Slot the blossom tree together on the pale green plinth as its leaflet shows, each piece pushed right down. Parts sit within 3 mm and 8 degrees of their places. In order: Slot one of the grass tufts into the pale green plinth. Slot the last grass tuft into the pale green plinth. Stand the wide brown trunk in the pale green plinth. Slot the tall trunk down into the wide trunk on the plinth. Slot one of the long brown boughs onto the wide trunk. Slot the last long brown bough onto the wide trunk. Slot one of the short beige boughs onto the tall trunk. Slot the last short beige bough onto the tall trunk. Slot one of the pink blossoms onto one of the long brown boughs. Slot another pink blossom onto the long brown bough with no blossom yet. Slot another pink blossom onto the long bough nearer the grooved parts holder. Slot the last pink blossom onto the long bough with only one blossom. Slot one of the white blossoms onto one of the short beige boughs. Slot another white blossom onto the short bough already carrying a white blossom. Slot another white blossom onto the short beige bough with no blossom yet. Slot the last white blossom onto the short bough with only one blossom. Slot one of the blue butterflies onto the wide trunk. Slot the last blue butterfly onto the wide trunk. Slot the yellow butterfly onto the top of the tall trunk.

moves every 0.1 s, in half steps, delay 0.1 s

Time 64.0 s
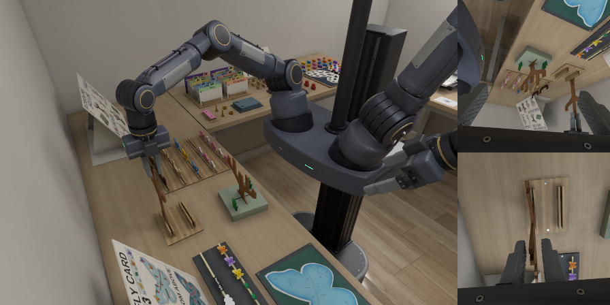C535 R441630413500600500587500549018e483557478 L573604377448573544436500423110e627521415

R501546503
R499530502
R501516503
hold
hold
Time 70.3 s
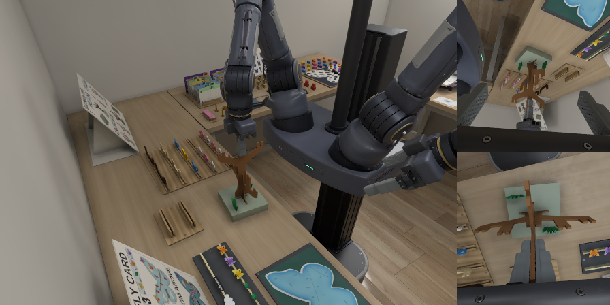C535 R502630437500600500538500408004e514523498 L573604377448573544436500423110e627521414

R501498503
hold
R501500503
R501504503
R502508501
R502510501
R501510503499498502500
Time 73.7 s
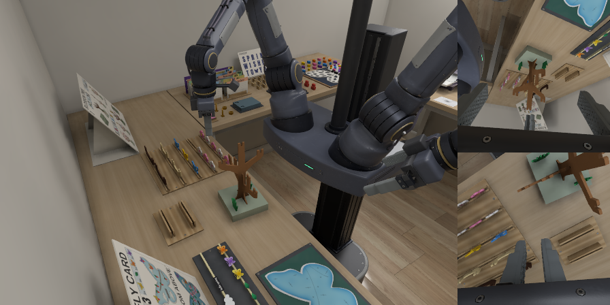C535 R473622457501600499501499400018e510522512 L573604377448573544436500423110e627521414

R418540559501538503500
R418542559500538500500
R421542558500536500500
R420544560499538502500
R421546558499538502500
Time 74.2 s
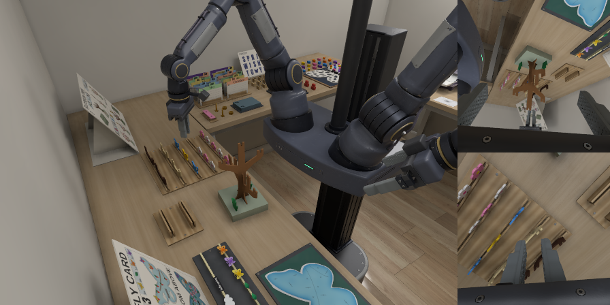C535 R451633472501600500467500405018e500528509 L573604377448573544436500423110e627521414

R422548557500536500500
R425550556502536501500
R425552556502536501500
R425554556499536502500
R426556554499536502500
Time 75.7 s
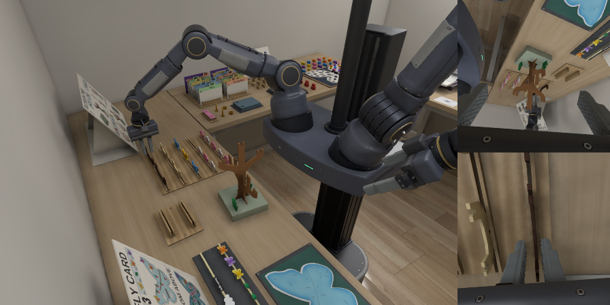C535 R408671503501600499413500451018e469564508 L573604378448573544436500423110e627521415

hold
hold
hold
R503498499
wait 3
R499512502502502501500
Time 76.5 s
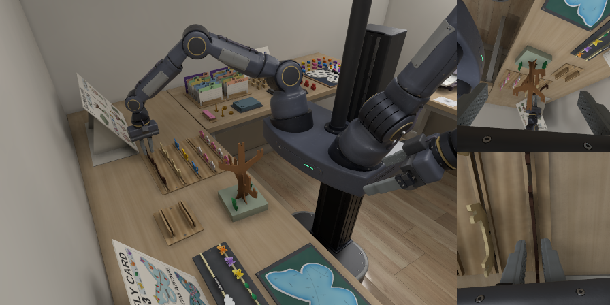C535 R408671503500600499413500450018e469563507 L573604378448573544436500423110e627521415

R496526502
R496532502
R499526502
R502516501
hold
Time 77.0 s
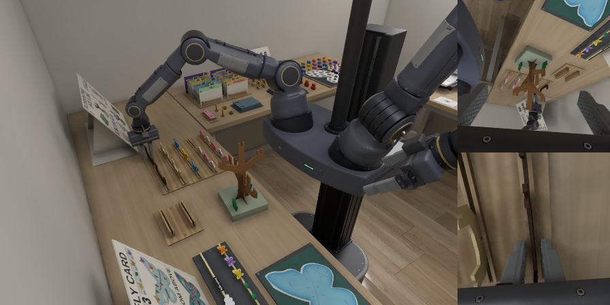C535 R407677503500600500413500451018e467568507 L573604378448573544436500423110e627521415

hold
R502498501499500502482
hold
hold
hold
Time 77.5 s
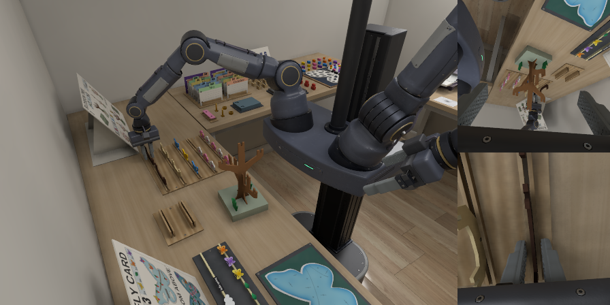C535 R407677503499600500413499451009e467568507 L573604378448573544436500423110e627521415

hold
hold
hold
R502492501
R503482499
R506466499500498500500
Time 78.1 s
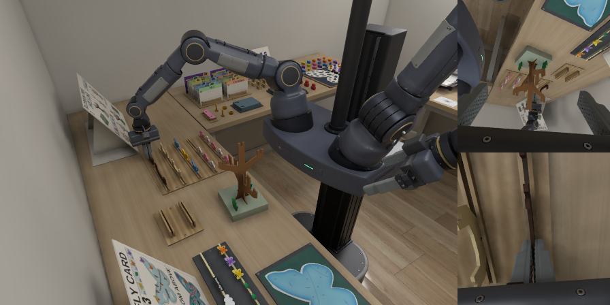C535 R407676503499600500413499451003e467567507 L573604378448573544436500423110e627521415

R511450495500494500500
R530438484501482498500
R552432472501470498500
R567436463500462500500
R574444460500462500500
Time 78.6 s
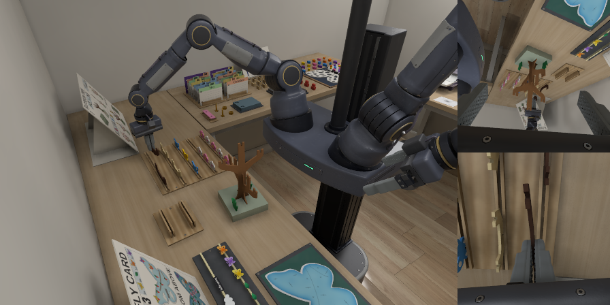C535 R417661498499600500424499435003e476552507 L573604378448573544436500423110e627521415

R574452460500462500500
R575456458501460498500
R574462460501460498500
R574466460501462498500
R577466459500460500500
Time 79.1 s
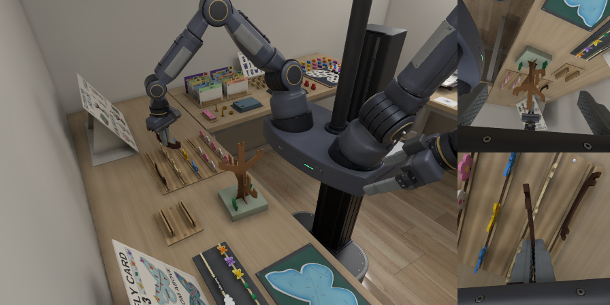C535 R436651487499600500451500413003e489537507 L573604377448573544436500424110e627521415

R577468459500460500500
R575470458499460497500e537470512
R574474460499462497500e534474513
R578474458500460500500e537476510
R578476458500462500500
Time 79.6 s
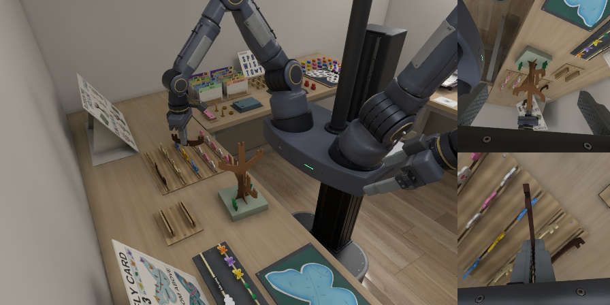C535 R456643476499600500485500401003e499529509 L573604377448573544436500423110e627521415

R579478456501462498500
R579480456501462498500
R582482456500460500500
R585484455498460499500
R583492457498462499500
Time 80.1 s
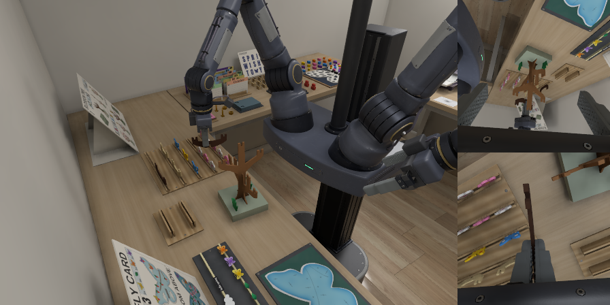C535 R477638464499600500521500402003e507524510 L573604377448573544436500424110e627521415

R580502459501468498500
R555512471501478498500
R533518483500488500500
R516514494
hold
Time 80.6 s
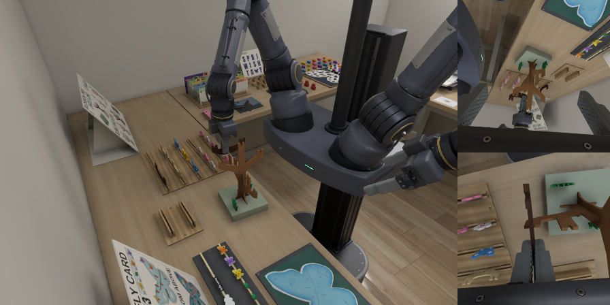C535 R489641457499600501538501407003e509524505 L573604377448573544436500423110e627521415

R501500503498500499500
hold
hold
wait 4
R499498504
hold
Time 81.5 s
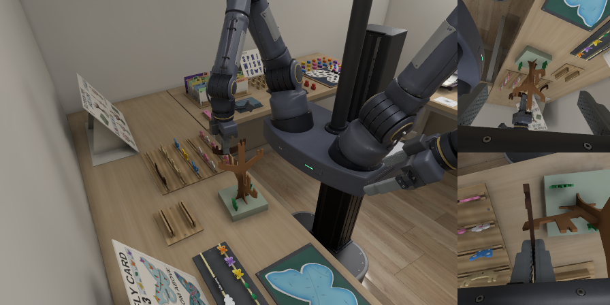C535 R489641457500600500538500407003e509524505 L573604377448573544436500423110e627521415

R501500503
hold
R502500504
R503498507499498502500
R503502507
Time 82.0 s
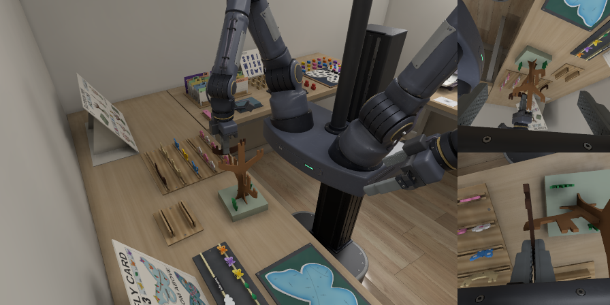C535 R489641457499600500538500408003e509524505 L573604377448573544436500423110e627521415

R502508504
R501514503
R501516503
R501518503
R501522503
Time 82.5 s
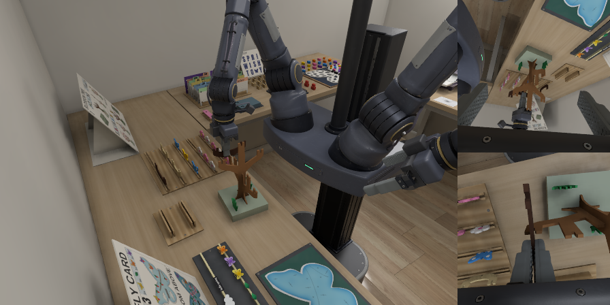C535 R489645458499600500539500408003e508525503 L573604377448573544436500423110e627521415

R502524501
R502522501
R501516503
R501508503
hold
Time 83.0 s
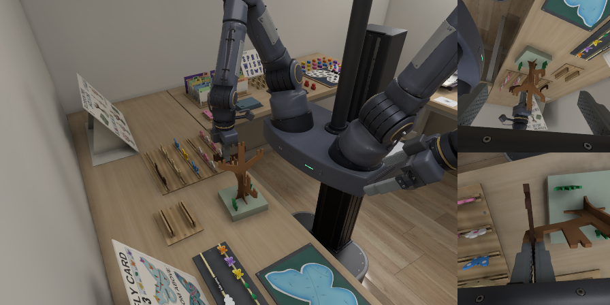C535 R489650458499600500539500408003e506527499 L573604377448573544436500423110e627521415

hold
R502500501500500500515
hold
hold
R501500503
hold
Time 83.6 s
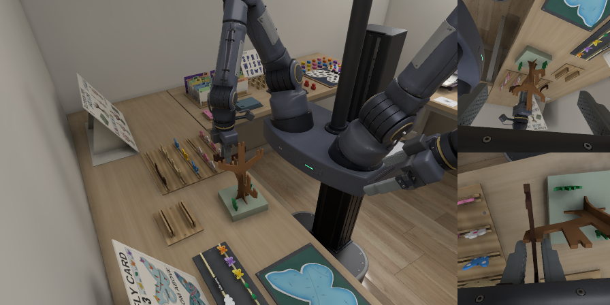C535 R489650458499600500539500408018e506527499 L573604377448573544436500423110e627521415

hold
R501490503
R501476503
R496456502498504499500
R489440505500514500500
R471442507500524500500
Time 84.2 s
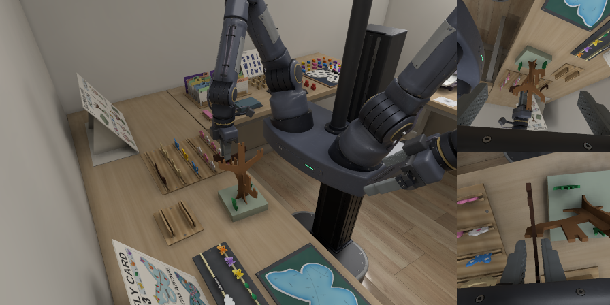C535 R489644458500600500537500407018e509524505 L573604377448573544436500423110e627521415

R451458513500532500500
R436480518500536500500
R433498518500536500500
R434508517500536500500
R439516517500536500500
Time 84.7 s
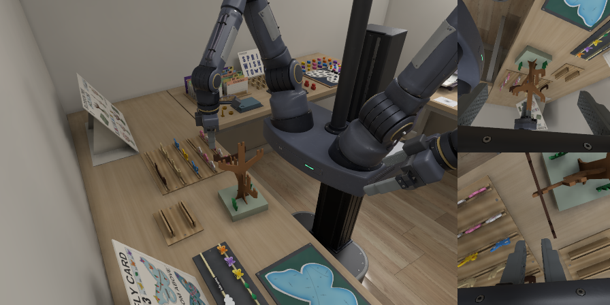C535 R474637461500600500508500400018e507525507 L573604377448573544436500423110e627521415

R439520517500538500500
R440522515499538502500
R441524517499536502500
R444526516499536502500
R445528514500536500500
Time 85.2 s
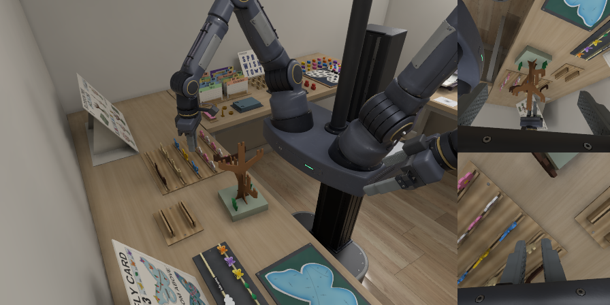C535 R458643465500600500474500403018e499530502 L573604377448573544436500423110e627521415

R445530514500536500500
R445532514500538500500
R445534514499538502500
R445536514499538502500
R448536514500536500500
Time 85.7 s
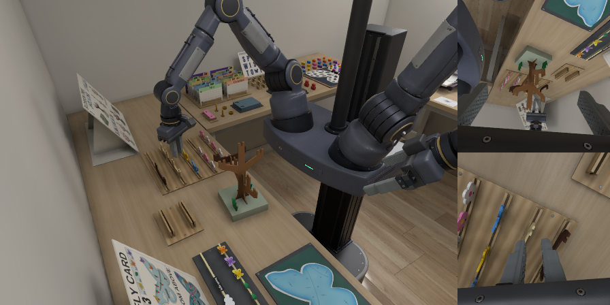C535 R443651468500600500443500418018e490539497 L573604377448573544436500423110e627521415

R448538514500536500500
R448542514499536502500
R451546513499536502500
R453552513500536500500
R462550511500528500500
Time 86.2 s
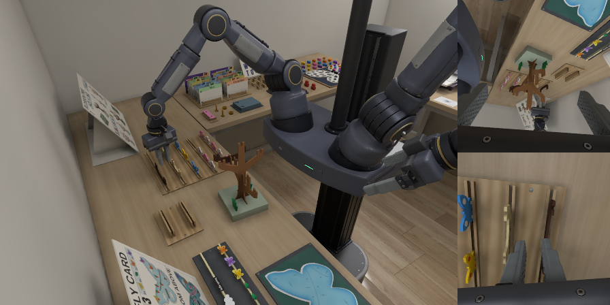C535 R430663471500600500419500441018e480551492 L573604377448573544436500423110e627521415

R477538506499516502500
R491524503
R499510502501502503500
hold
R502498501500500500500
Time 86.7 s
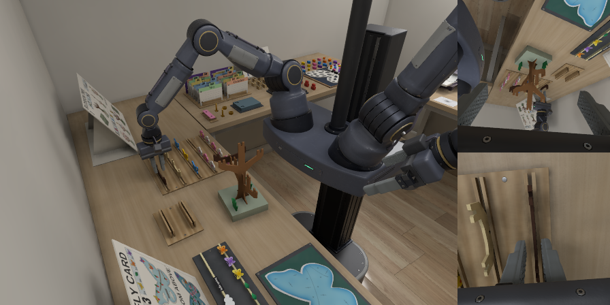C535 R425671472499600500413500451018e477556490 L573604377448573544436500423110e628521415

hold
hold
R499514502
R498528503500502500500
R498534503
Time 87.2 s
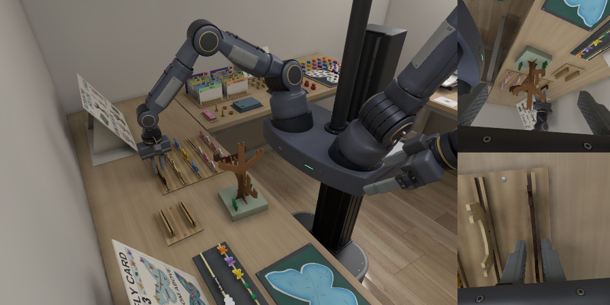C535 R425672472500600500413500451018e476558490 L573604377448573544436500423110e627521415

R499528502
R502516501
hold
hold
R502498501498500499482
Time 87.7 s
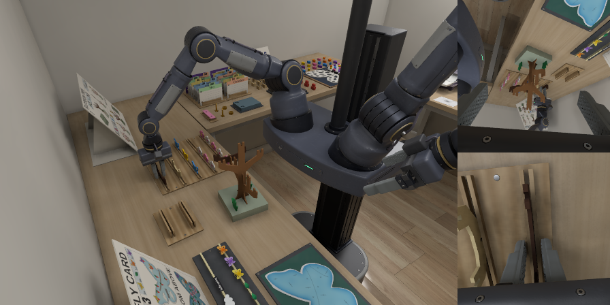C535 R425678473500600500413500451018e475561489 L573604377448573544436500423110e627521415

hold
R501498503500500500500
hold
hold
hold
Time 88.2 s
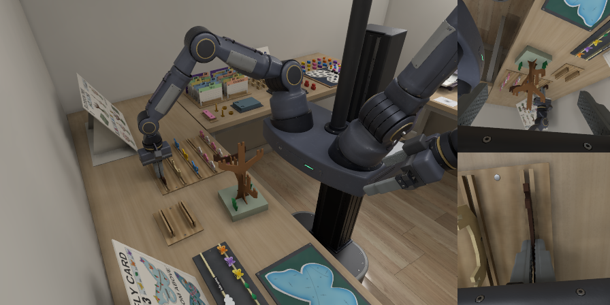C535 R425677473500600500413500451003e475561490 L573604377448573544436500423110e627521415

R502498501
R502492501
R502482501
R502466501500498500500
R504448498500494500500
R517428489500486500500
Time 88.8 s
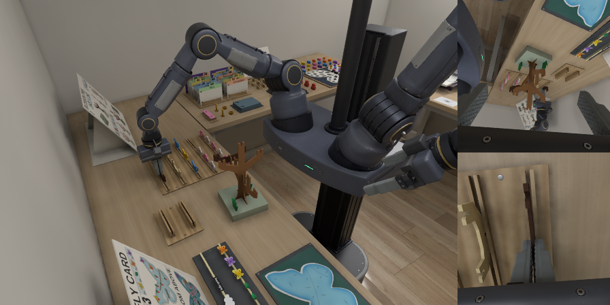C535 R425671473500600500414500450003e477557491 L573604377448573544436500423110e627521415

R529412481500476500500
R543408471500468500500
R556412462500466500500
R565416456500464500500e551442514
R570422452501464498500
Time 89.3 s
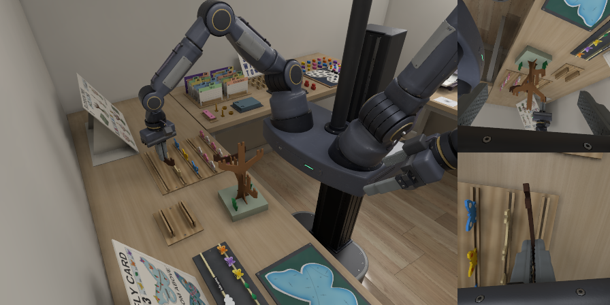C535 R437648464499600499430499428003e490540494 L573604377448573544436500424110e627521415

R572430452501464498500
R574438448500464500500
R578442446500462500500
R583444442500462500500
R582452444501462498500
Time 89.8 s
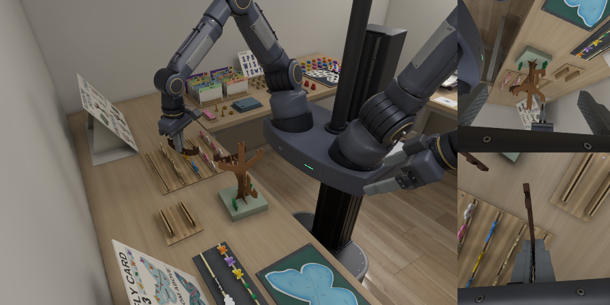C535 R456632450499600500458500409003e502530496 L573604377448573544436500423110e627521415

R587456440499462497500
R587462440498462499500
R587466440500462500500
R591472438500462500500
R590482439500462500500
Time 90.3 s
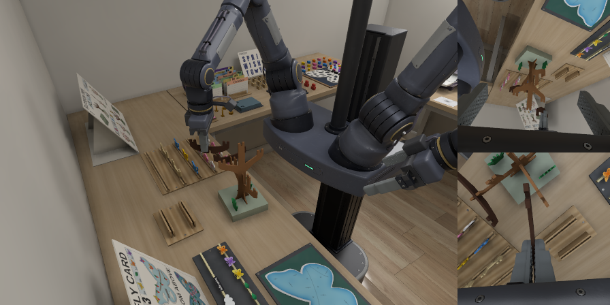C535 R479623434500600500492500400003e511526494 L573604377448573544436500423110e627521415

R594492437500462500500
R590506439500464500500
R586526442498466499500
R577546448498466499500
R560564460498468499500
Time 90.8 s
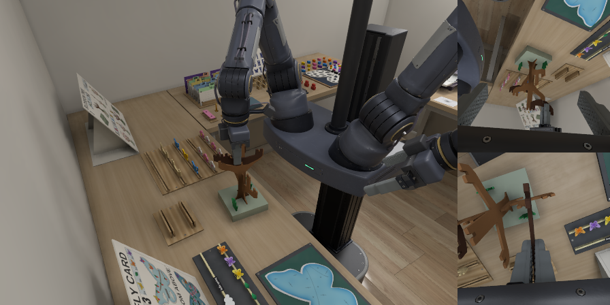C535 R502627417500600500525500403003e516528483 L573604377448573544436500423110e627521415

R540572476498474499500
R518562490498484499500
R508542498500490500500
R503522502500496500500
R501506503
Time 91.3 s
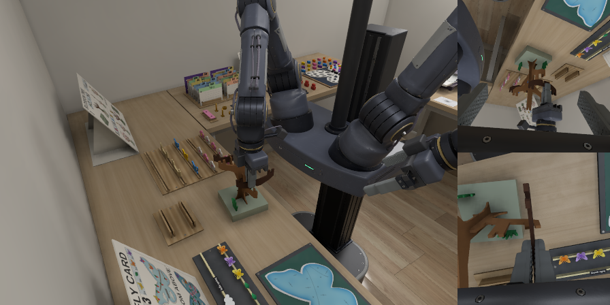C535 R508641414500600500539500408003e515533474 L573604377448573544436500423110e627521415

hold
hold
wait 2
R501506503
R501514503499500502500
R501516503
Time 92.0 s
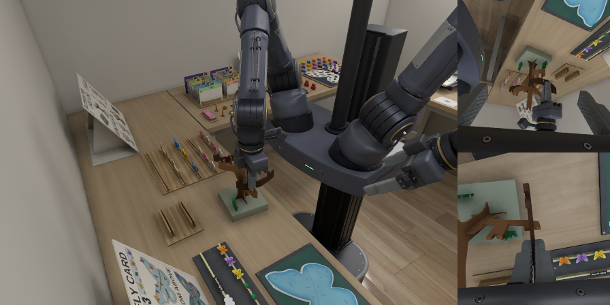C535 R508642414500600500538500408003e515533473 L573604377448573544436500423110e627521415

R501516503
R501520503
R501524503
R501524503498500499500
R501520503
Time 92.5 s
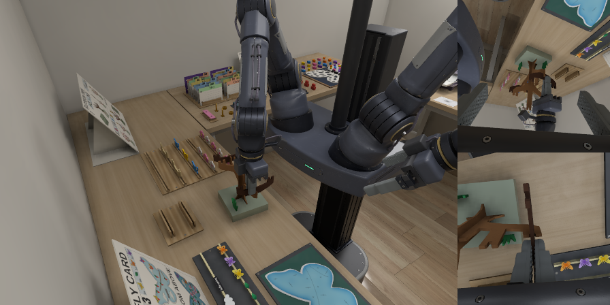C535 R508648413500600499538500408003e515536470 L573604377448573544436500423110e627521415

hold
R501504503
hold
hold
hold
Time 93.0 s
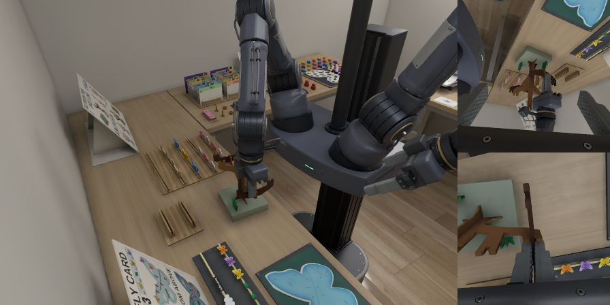C535 R508650413500600499538499408003e514536470 L573604377448573544436500423110e627521415

R499500504500500500515
hold
hold
R501500503
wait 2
R501490503
R501474503
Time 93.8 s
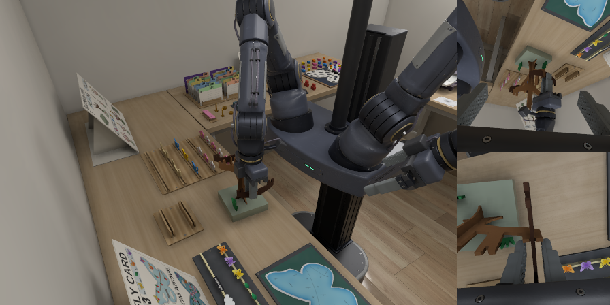C535 R508650414500600499538499408018e514536470 L573604377448573544436500423110e627521415

R498452506500496500500
R493428510500488500500
R479418525500478500500
R460420546500470500500
R446440565500466500500
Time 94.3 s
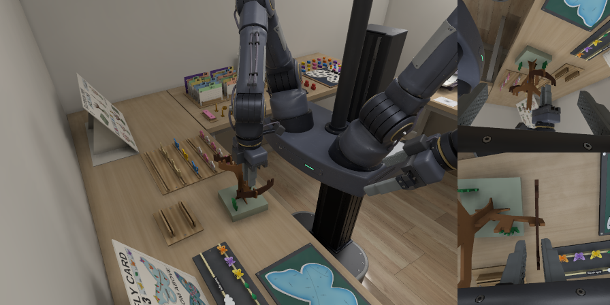C535 R505634417500600499548499413018e513529483 L573604377448573544436500423110e627521415

R436462575500464500500
R430482581502464501500
R426494583502462501500
R430504581500462500500
R433510580500462500500
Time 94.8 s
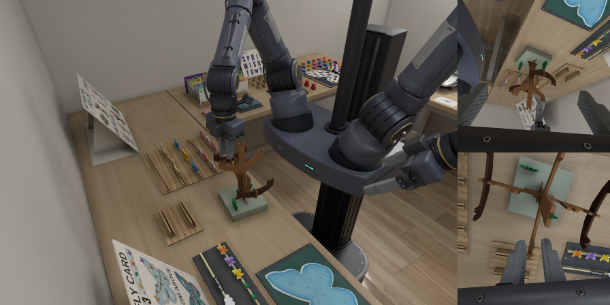C535 R487627437500600499575500433018e506526501 L573604377448573544436500423110e627521415

R434516579500464500500
R431520579502462501500
R433524576502462501500
R435526574500462500500
R437530574500462500500
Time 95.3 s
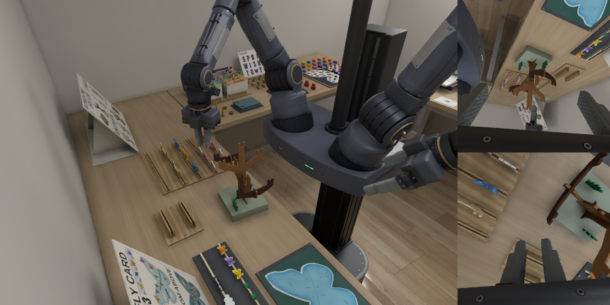C535 R469633457500600500593500462018e500528512 L573604377448573544436500423110e627521415

R436532575499462502500
R436536575499462502500
R437536574499462502500
R437540571502462501500
R436544573502462501500
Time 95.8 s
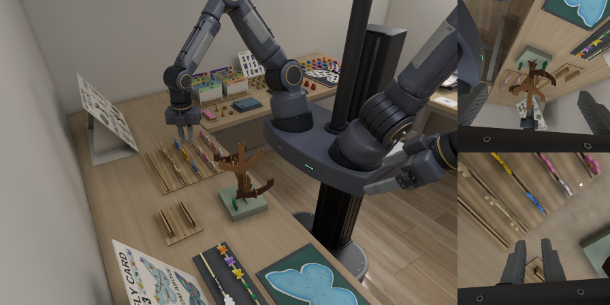C535 R452642476500600499600500496018e493533519 L573604377448573544436500423110e627521415

R436548573500462500500
R437548574499462502500
R440552570499462502500
R441558569501464503500
R447562563501466503500
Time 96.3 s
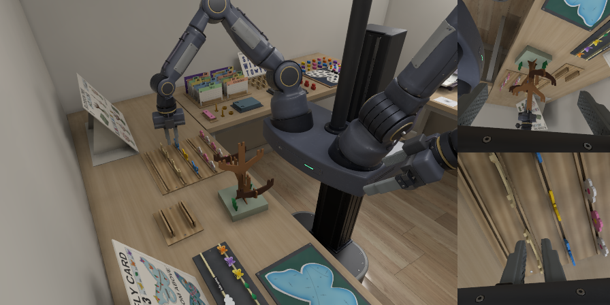C535 R435655494501600499595500530018e482545527 L573604378448573544436500423110e627521415

R455562554500470500500
R468554539500478500500
R481542521499486502500
R493526510
R499510504
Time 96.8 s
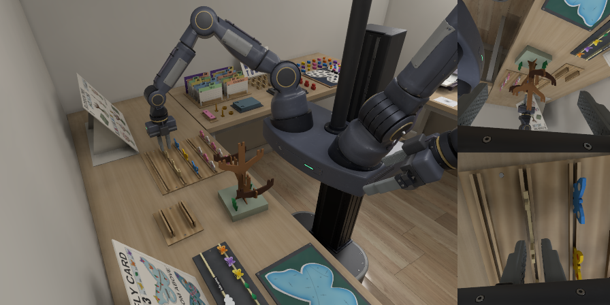C535 R426670505500600499587500549018e474556531 L573604378448573544436500423110e627521415

R502502501502500501500
hold
hold
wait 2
R503496499
hold
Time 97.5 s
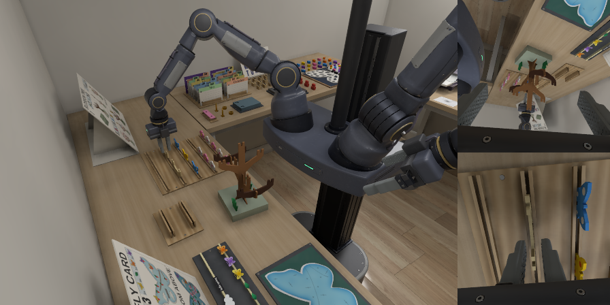C535 R426670505500600500587500549018e474556530 L573604378448573544436500423110e627521415

hold
hold
R497514501
R497530501500502500500
R499536502
